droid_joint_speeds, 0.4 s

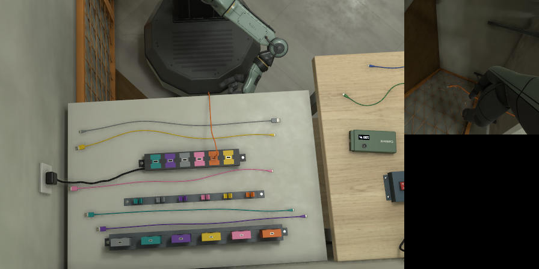R joints -51 -3 78 -68 -95 31, 414 62 612, 1 -92 -39, 100 2 -2, 15, tips 19 32 149, 21 80 150, 8 53 90, -13 49 80. Torso joints 543. Base. Camera 914 -53 2269, -20 1 -98, 5 100 0

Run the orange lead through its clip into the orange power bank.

[0.30, -0.12, 0.25, 0.51, 0.69, -0.89, 0.87, 0.000, 0.000, 0.000, 0.000, 0.000, 0.000, 0.000, 0.000, 0.000, 0.000, 0.000, 0.000, 0.000, 0.000, 0.000, 0.000]
